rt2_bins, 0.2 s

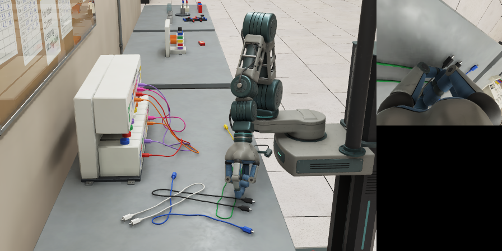R 350 343 20, 8 49 -87, 41 78 47, 4, tips 0 5 148, -23 0 94, 0 28 157, 16 0 122. Base. Camera 565 1698 789, -3 -93 -37, -100 4 -1

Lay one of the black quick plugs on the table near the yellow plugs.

0 128 128 120 128 128 128 249 128 128 128 128 128 128 128 128 128 128 128 128 128 128 128
